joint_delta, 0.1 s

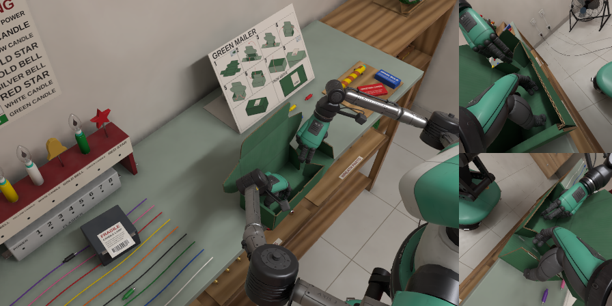R joints 33 60 -16 104 82 -90 -61, 461 -328 73, 7 -26 -96, 14 96 -25, 62, tips 15 8 125, 24 85 125, 6 86 126, -10 41 66, -21 39 59. L joints 98 6 -112 67 -47 46 118, 488 -129 17, 1 0 -100, 22 97 0, 55, tips 14 -12 124, 24 -83 125, 6 -80 125, -10 -41 65, -21 -39 58. Torso joints 220. Base. Camera 221 587 1142, 33 -55 -76, -86 -51 0

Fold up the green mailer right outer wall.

R480502522483529514470499t499501500i500503500m500502500r500500500l500500500 L489496495490497500492499t501499501i500502500m500499500r500500500l500500500 B500500500
